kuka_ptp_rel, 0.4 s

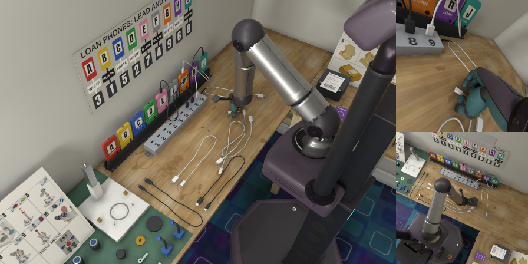R joints -11 54 -18 120 35 -22 12, 477 -102 4, 0 -1 -100, 71 -70 0, 11, tips 17 28 106, 18 66 107, 6 43 74, -10 40 66, -21 39 60. Torso joints 685. Base. Camera -175 811 1168, 45 -47 -76, -72 -69 0

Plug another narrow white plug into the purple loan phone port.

PTP_REL {A1 0.39, A2 0.83, A3 0.43, A4 -0.35, A5 -0.28, A6 -0.56, A7 0.35}
